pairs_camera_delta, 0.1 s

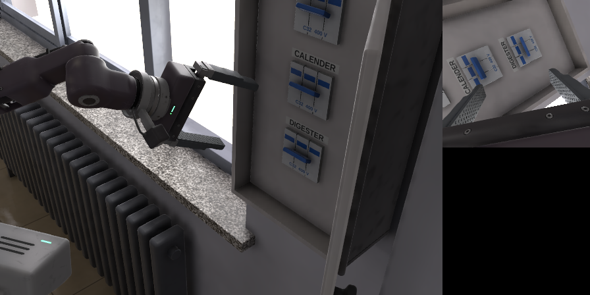R 18 -56 811, 78 11 62, -45 79 42, 110. Camera 1824, 0 -83 -56

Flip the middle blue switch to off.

position x=+37 y=-21 z=-25 rotation rx=-1.4 ry=+6.9 rz=-5.8
